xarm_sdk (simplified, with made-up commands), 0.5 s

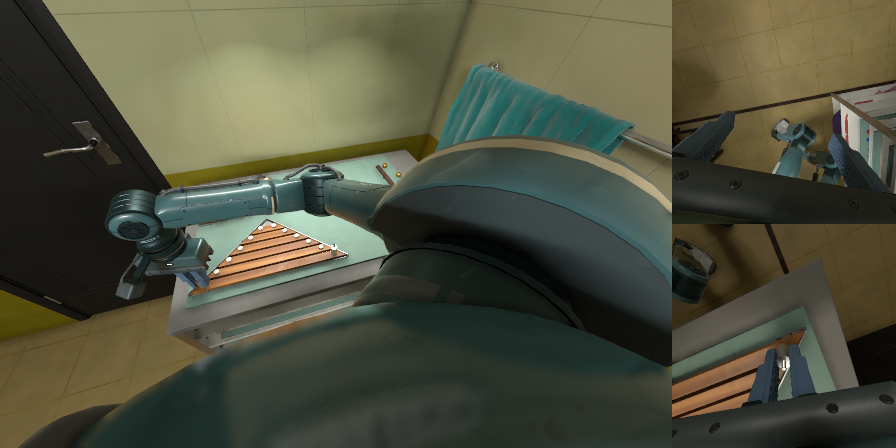R 464 -54 48, 0 0 -100, 71 71 0, 14. L 302 435 237, 1 0 -100, 52 -85 0, 110. Base. Head -51 48. Camera 79 -61 503, 42 -52 -75, -78 -63 0
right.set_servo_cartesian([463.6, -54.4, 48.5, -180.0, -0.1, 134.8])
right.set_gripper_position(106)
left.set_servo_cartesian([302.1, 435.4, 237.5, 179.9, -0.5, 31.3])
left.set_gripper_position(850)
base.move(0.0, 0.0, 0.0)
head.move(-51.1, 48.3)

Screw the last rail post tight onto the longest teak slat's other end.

right.set_servo_cartesian([462.8, -55.1, 49.5, -180.0, -0.1, 108.3])
right.set_gripper_position(62)
left.set_servo_cartesian([302.0, 435.3, 237.5, 179.8, -0.6, 31.3])
base.move(0.2, 0.1, 0.0)
